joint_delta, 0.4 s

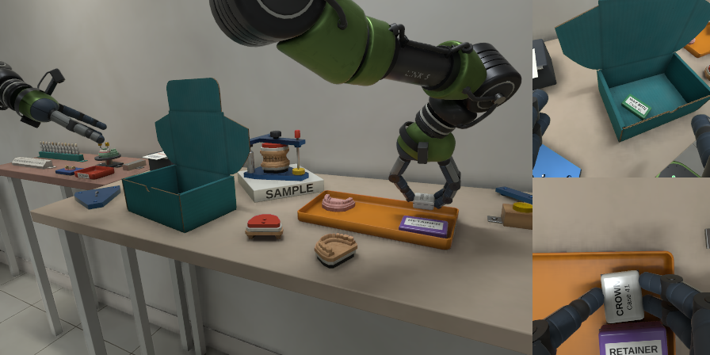R joints 59 17 62 40 -94 40, 414 -589 54, 30 -12 -95, -33 -94 2, 31, tips 0 -23 145, 12 24 147, -12 25 146. L joints 10 -9 101 63 -111 16, 441 87 189, 46 -68 -57, -83 -56 0, 126, tips 0 75 145, 12 -74 147, -12 -74 147. Torso joints 827. Base. Camera -229 -404 287, 94 17 -29, 16 -99 -6

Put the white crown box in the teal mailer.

R497483545502481520485t500511497i500490497m500492498 B500500500
